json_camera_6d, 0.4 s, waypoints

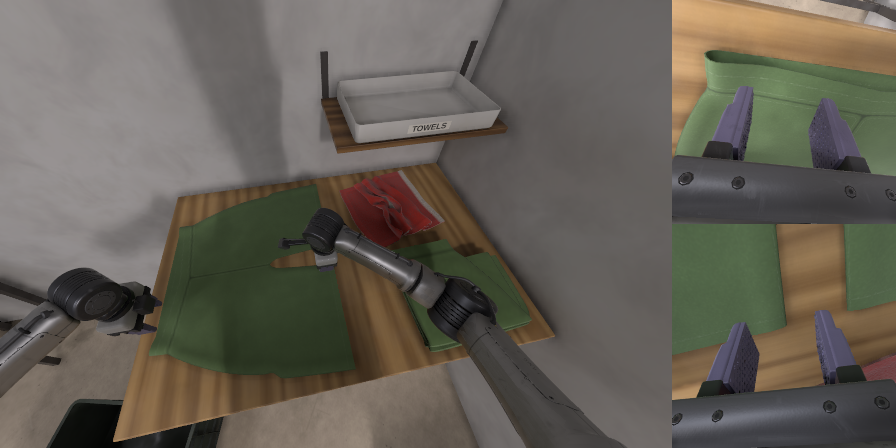R -32 96 686, -3 49 87, -18 -86 47, 50. L -446 220 574, -1 56 83, -19 -82 55, 50. Base. Camera 663, 0 -60 -80
{"right": {"position": [-0.032, 0.096, 0.686], "rotation": [-0.983, 0.146, -0.112, -0.182, -0.862, 0.473], "gripper": 0.050}, "left": {"position": [-0.446, 0.220, 0.574], "rotation": [-0.982, 0.148, -0.117, -0.188, -0.816, 0.547], "gripper": 0.050}, "base": [0.000, 0.000, 0.000]}

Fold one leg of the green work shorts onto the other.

{"right": {"position": [-0.033, 0.090, 0.687], "rotation": [-0.983, 0.146, -0.112, -0.181, -0.864, 0.470], "gripper": 0.050}, "left": {"position": [-0.447, 0.214, 0.576], "rotation": [-0.982, 0.148, -0.117, -0.188, -0.818, 0.544], "gripper": 0.050}, "base": [0.088, 0.001, -0.002]}
